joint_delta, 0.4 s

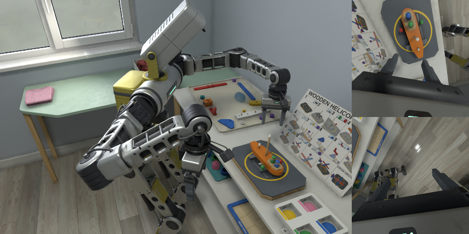R joints 132 82 -103 110 106 -115 30, 331 -400 340, 0 0 -100, 0 -100 0, 110. L joints 95 28 -88 78 95 -91 -32, 522 116 226, 2 -7 -100, -99 -12 -1, 62. Torso joints 392. Base. Camera 476 -904 917, -30 77 -57, 94 34 -4

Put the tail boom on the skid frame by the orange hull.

R499500500501499501500500 L484695514630535502278500 B500500500
